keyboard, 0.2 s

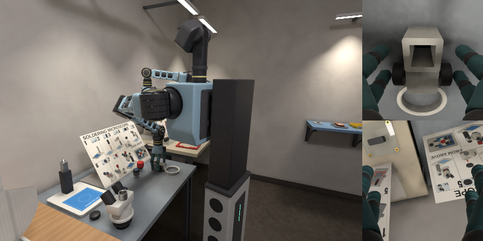R -222 182 1220, 0 100 0, -63 0 -78, 112, tips 19 -66 131, 19 66 131, -19 66 131, -19 -66 131. L -136 522 1044, 0 100 0, 27 0 96, 77, tips 19 46 131, 19 -47 131, -19 -50 131, -19 49 131. Base. Camera 559, 0 22 97, 100 -1 0

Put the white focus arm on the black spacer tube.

L> x9 thumb 0 -3 0 index 0 3 0 middle 0 2 0 ring 0 -3 0
